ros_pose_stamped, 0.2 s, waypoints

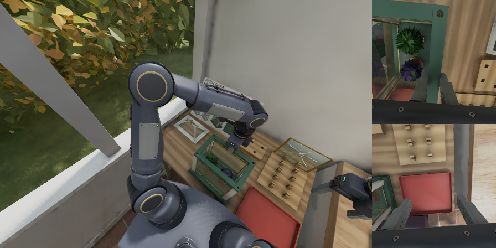R 311 -341 284, 0 1 -100, -25 -97 -1, 80. L 380 -15 234, 0 0 -100, 97 -26 0, 19. Base. Camera 39 36 739, 56 31 -77, 48 -88 0
right_pose: {position: {x: 0.3111, y: -0.3412, z: 0.2841}, orientation: {x: -0.992, y: 0.126, z: 0.001, w: 0.003}}
right_gripper: {position: 0.0799}
left_pose: {position: {x: 0.3800, y: -0.0146, z: 0.2344}, orientation: {x: -0.794, y: -0.608, z: 0.001, w: 0.001}}
left_gripper: {position: 0.0194}
base: {forward: 0.0000, left: 0.0000, turn_left: 0.000}

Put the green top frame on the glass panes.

right_pose: {position: {x: 0.3113, y: -0.3412, z: 0.2841}, orientation: {x: -0.992, y: 0.126, z: 0.001, w: 0.002}}
left_pose: {position: {x: 0.3796, y: -0.0149, z: 0.2288}, orientation: {x: -0.791, y: -0.611, z: 0.002, w: 0.002}}
left_gripper: {position: 0.0005}
base: {forward: 0.0000, left: 0.0001, turn_left: 0.001}
